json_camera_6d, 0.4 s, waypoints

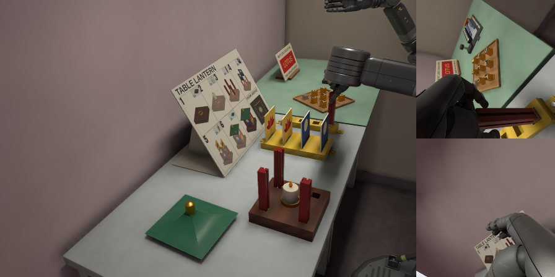R 494 -507 1277, -62 41 -67, -78 -27 56, 96, tips 15 -12 123, 21 106 124, 4 106 125, -13 107 122, -28 104 102. L 491 -160 1369, -31 70 65, -49 47 -74, 23, tips 15 -21 124, 15 -73 125, 6 -44 74, -10 -40 66, -22 -39 60. Base. Camera 725, -9 -87 -49
{"right": {"position": [0.494, -0.507, 1.277], "rotation": [-0.053, -0.870, -0.490, -0.782, -0.269, 0.562], "gripper": 0.096, "thumb": [0.015, -0.012, 0.123], "index": [0.021, 0.106, 0.124], "middle": [0.004, 0.106, 0.125], "ring": [-0.013, 0.107, 0.122], "little": [-0.028, 0.104, 0.102]}, "left": {"position": [0.491, -0.160, 1.369], "rotation": [0.818, 0.541, -0.196, -0.488, 0.469, -0.736], "gripper": 0.023, "thumb": [0.015, -0.021, 0.124], "index": [0.015, -0.073, 0.125], "middle": [0.006, -0.044, 0.074], "ring": [-0.010, -0.040, 0.066], "little": [-0.022, -0.039, 0.060]}, "base": [0.000, 0.000, 0.000]}

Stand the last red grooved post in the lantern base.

{"right": {"position": [0.494, -0.507, 1.277], "rotation": [-0.053, -0.869, -0.491, -0.782, -0.270, 0.562], "gripper": 0.096, "thumb": [0.015, -0.012, 0.123], "index": [0.021, 0.106, 0.124], "middle": [0.004, 0.106, 0.125], "ring": [-0.013, 0.107, 0.122], "little": [-0.028, 0.104, 0.102]}, "left": {"position": [0.491, -0.159, 1.368], "rotation": [0.818, 0.541, -0.196, -0.487, 0.469, -0.736], "gripper": 0.021, "thumb": [0.015, -0.024, 0.124], "index": [0.015, -0.071, 0.125], "middle": [0.006, -0.044, 0.075], "ring": [-0.010, -0.040, 0.066], "little": [-0.021, -0.039, 0.059]}, "base": [0.000, 0.000, 0.000]}
